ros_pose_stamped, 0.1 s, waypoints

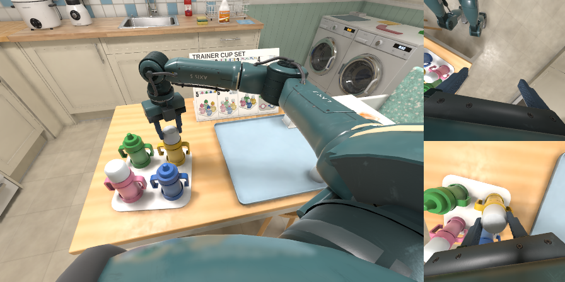R 524 -147 148, 0 0 -100, -2 -100 0, 52. L 262 361 372, 0 0 -100, 0 100 0, 110. Base. Head -32 45. Camera 98 -43 525, 60 -37 -71, -53 -85 0
right_pose: {position: {x: 0.5245, y: -0.1467, z: 0.1480}, orientation: {x: -1.000, y: 0.011, z: 0.002, w: 0.000}}
right_gripper: {position: 0.0524}
left_pose: {position: {x: 0.2619, y: 0.3607, z: 0.3719}, orientation: {x: 0.000, y: -1.000, z: 0.000, w: 0.000}}
left_gripper: {position: 0.1100}
base: {forward: 0.0000, left: 0.0000, turn_left: 0.000}
head: {pan: -0.554, tilt: 0.787}

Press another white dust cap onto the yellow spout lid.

right_pose: {position: {x: 0.5242, y: -0.1470, z: 0.1460}, orientation: {x: -1.000, y: 0.011, z: 0.001, w: -0.002}}
right_gripper: {position: 0.0417}
left_pose: {position: {x: 0.2625, y: 0.3600, z: 0.3715}, orientation: {x: 0.000, y: -1.000, z: 0.000, w: 0.000}}
base: {forward: -0.0002, left: -0.0003, turn_left: 0.001}
head: {pan: -0.549, tilt: 0.786}
